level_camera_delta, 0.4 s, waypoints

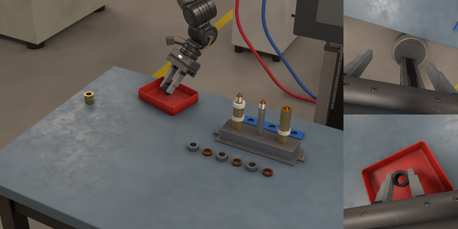R -23 950 1589, -55 76 -34, -53 0 85, 29. L 641 734 1357, 0 100 0, -89 0 46, 110. Base. Camera 1851, 0 55 83, 100 1 0

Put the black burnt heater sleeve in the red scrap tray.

R499523500500500500492 L500500500 B500500500
